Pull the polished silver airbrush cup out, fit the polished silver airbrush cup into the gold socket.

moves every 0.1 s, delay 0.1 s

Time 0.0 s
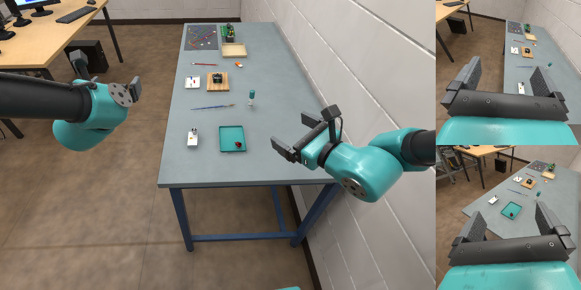C547 R540597355445517582577472558094 L432582382499515599600500501094

hold
R496503504498500500500
R490507509496499499500
R482512517493498498500
R476515524490498498500
R471519528487498497500
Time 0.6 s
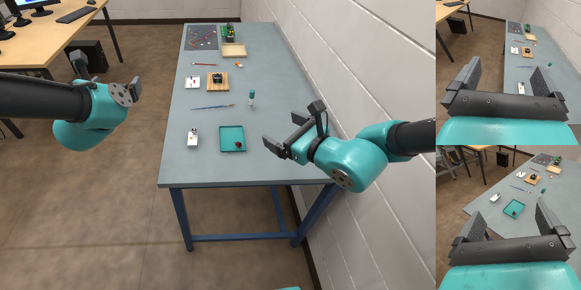C547 R534601361444525579575475561094 L432582382499515599600500501094

R468522530486499496500
R466523532486500495500
R467522532487501495500
R466522533487502494500
R467522533487503494493
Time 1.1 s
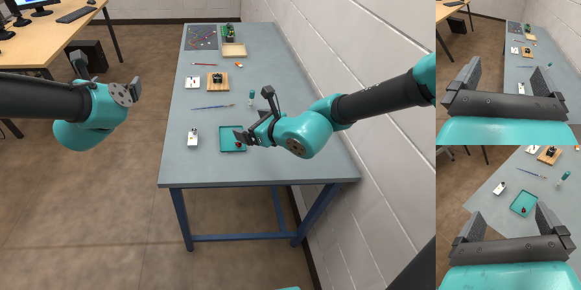C547 R517613377447548570574485566094 L432582382499515599600501501094

R467522532487503494500
R468522532487504494489
R468521532488505494500
R468521533489506494491
R468521533489506495500
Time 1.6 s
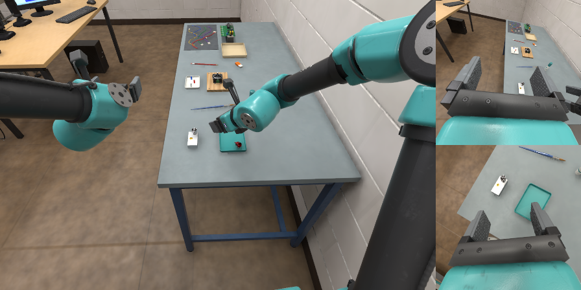C547 R498625395459570559577492563074 L432582382499515599600501501094

R469521533489507495491
R470521532489508495500
R469522532489508495491
R471524531490509496500
R473526529490509496500
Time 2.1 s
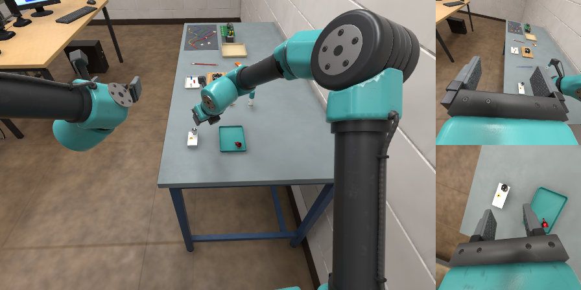C547 R481637413474584547585497553052 L432582382499515599600501501094

R480525523490508496500
R488525516491507497500
R494521510493505498500
R498516506495504499500
R499510503497503499500
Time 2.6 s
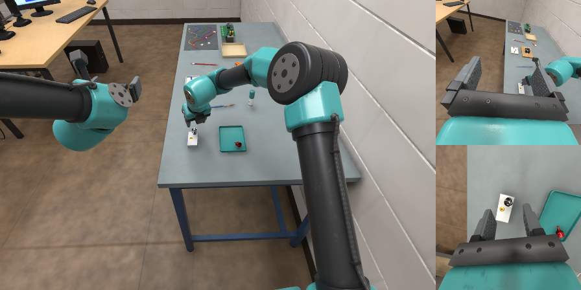C547 R472650422484593534591500542052 L432582382499515599600500501094

hold
R500501500
hold
hold
R499504501
R498510503
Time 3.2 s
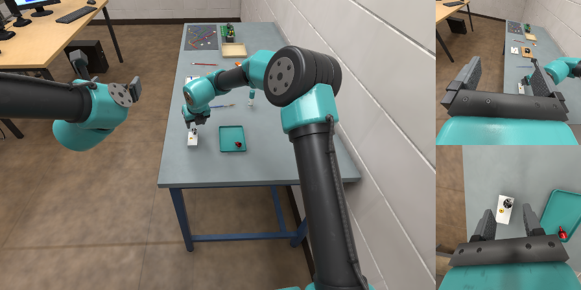C547 R472651422485593533592500540052 L432582382499515599600500501094

R497516505
R497521506500500500494
R496521505
R496518505501500500494
R497515504
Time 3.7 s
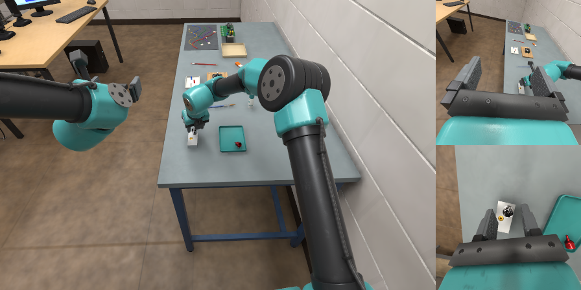C547 R471660425486593533592500540046 L432582382499515599600500501094

R499511503500500500500
R499507502
hold
hold
hold
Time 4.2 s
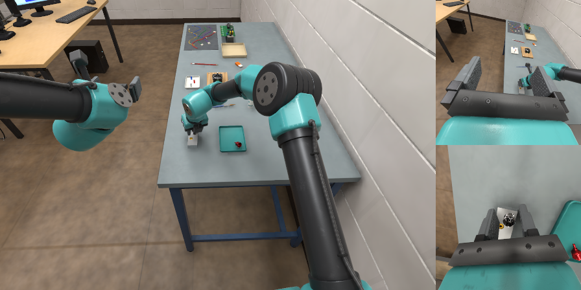C547 R470665426486593533592500540040 L432582382499515599600500501094

hold
R500500500500500500476
hold
hold
hold
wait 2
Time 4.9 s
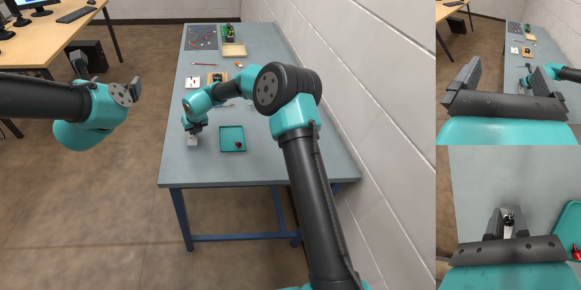C547 R470665426485593533592500540021 L432582382499515599600500501094

R500499500500500500494
R500497500
R500494500
R500491500
R500490499
R499491498
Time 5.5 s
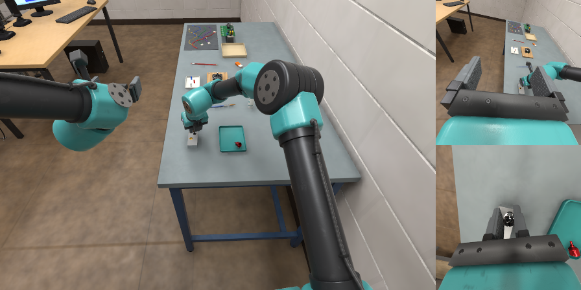C547 R470662426485593533592500540021 L432582382499515599600500501094

R497493496
R495496492
R494498488
R495500488
R496502489
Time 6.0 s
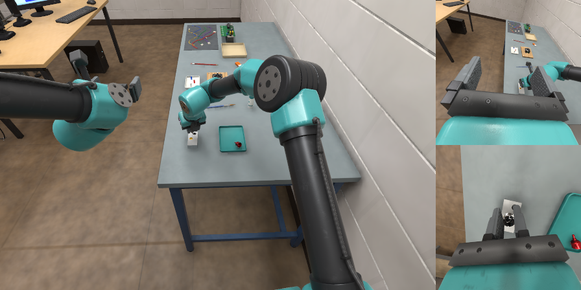C547 R468660422485593534592500540021 L432582382499515599600500501094

R497502492
R497501495
hold
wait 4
R500501500
R500503500
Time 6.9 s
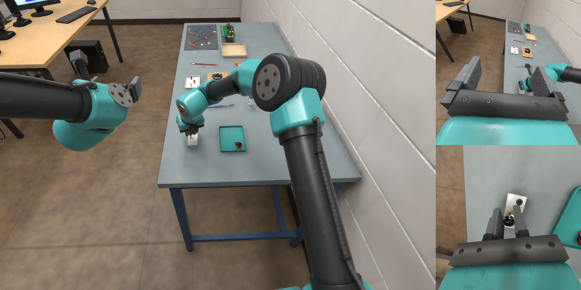C547 R467660419486593533592500540021 L432582382499515599600500501094

R500504500
R500505500
R500505500
R500505501
R500505501
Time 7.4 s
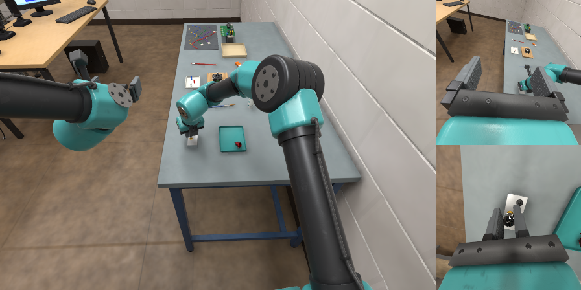C547 R467663419486593533592500540021 L432582382499515599600500501094

R500505500
R500505500
R500505500
R500505500
hold
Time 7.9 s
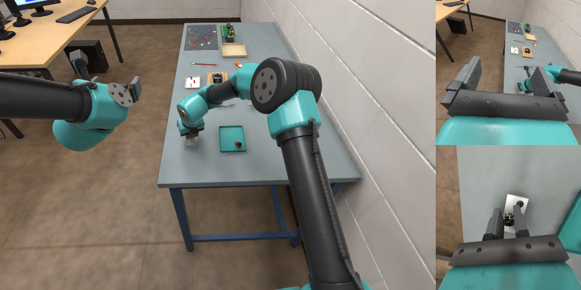C547 R466665419486593533592500540021 L432582382499515599600500501094

hold
R500502500500500500510
R500502500500500500512
hold
hold
hold
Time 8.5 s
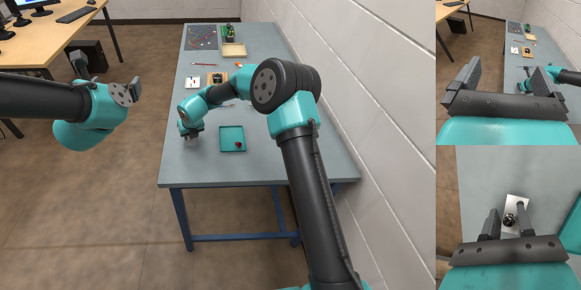C547 R466666419485593534592500540033 L432582382499515599600500501094

R500498500500500500515
R501489500
R501479498500500500522
R502468494
R504461490500500500522
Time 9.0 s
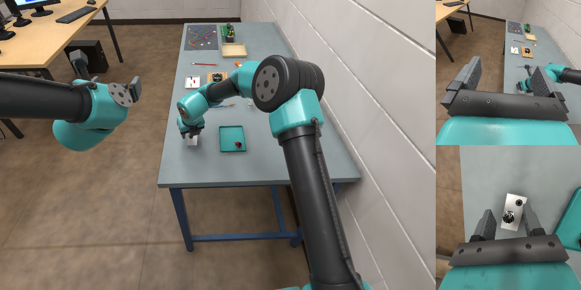C547 R467661419485593534592500540057 L432582382499515599600500501094

R505461488
R505466488500500500522
R504473490
R503481493
R502490497
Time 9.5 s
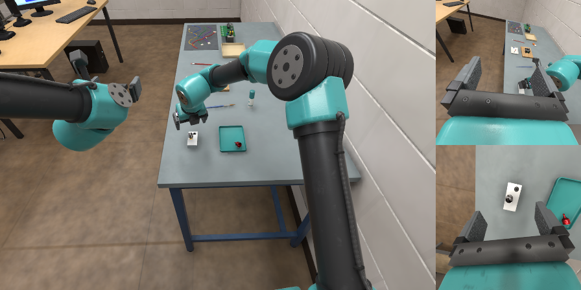C547 R469642413485593534592500540094 L432582382499515599600500501094

hold
R500500500
hold
hold
hold
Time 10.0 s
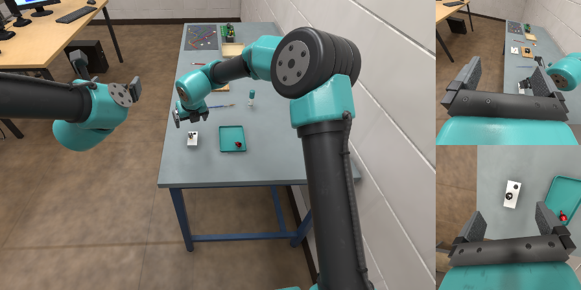C547 R470640412485593534592500540094 L432582382499515599600500501094

hold
hold
hold
hold
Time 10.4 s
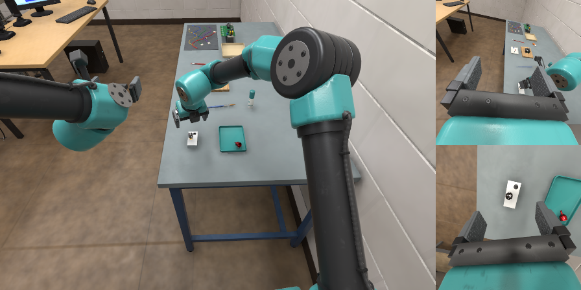C547 R470640412485593534592500540094 L432582382499515599600500501094

hold
hold
hold
hold
hold
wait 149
done
